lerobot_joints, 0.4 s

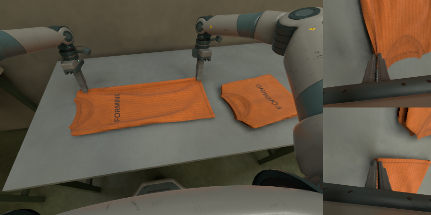R joints 92 31 -113 64 -70 85 -61, 678 -294 842, -28 0 -96, -96 -1 28, 4. L joints 92 34 -113 66 109 -85 -60, 672 317 843, -27 0 -96, -96 -1 27, 5. Torso joints 679. Base. Head -8 55. Camera 129 -10 1393, 56 -8 -82, -14 -99 0
{"right_j1.pos": 92.3, "right_j2.pos": 30.8, "right_j3.pos": -113.4, "right_j4.pos": 64.4, "right_j5.pos": -69.8, "right_j6.pos": 84.8, "right_j7.pos": -61.3, "right_grip.pos": 3, "left_j1.pos": 92.5, "left_j2.pos": 33.7, "left_j3.pos": -112.7, "left_j4.pos": 66.4, "left_j5.pos": 108.6, "left_j6.pos": -85.0, "left_j7.pos": -60.4, "left_grip.pos": 4, "t1.pos": 679.1, "forward.pos": 0.0, "left.pos": 0.0, "turn_left.pos": 0.0, "pan.pos": -7.9, "tilt.pos": 55.1}

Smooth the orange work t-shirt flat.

{"right_j1.pos": 89.9, "right_j2.pos": 27.7, "right_j3.pos": -113.3, "right_j4.pos": 57.5, "right_j5.pos": -69.3, "right_j6.pos": 86.3, "right_j7.pos": -64.7, "right_grip.pos": 2, "left_j1.pos": 90.1, "left_j2.pos": 30.8, "left_j3.pos": -112.7, "left_j4.pos": 59.8, "left_j5.pos": 109.4, "left_j6.pos": -86.1, "left_j7.pos": -63.9, "left_grip.pos": 2, "t1.pos": 679.1, "forward.pos": 0.0, "left.pos": 0.1, "turn_left.pos": 0.0, "pan.pos": -7.9, "tilt.pos": 55.1}
